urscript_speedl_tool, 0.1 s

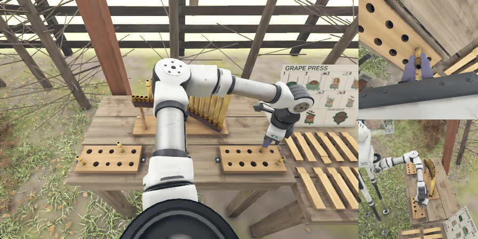R 336 543 357, 1 100 0, 55 0 83, 12. Base. Head 0 49. Camera 630, 0 75 66, 100 0 0

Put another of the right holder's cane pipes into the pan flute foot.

speedl(in_tool([0.110, -0.048, -0.143, 0.01, 0.00, -0.39]), a=5)
rq_move(254)
set_base([0.000, 0.000, 0.00])
set_head([0.00, 0.00])
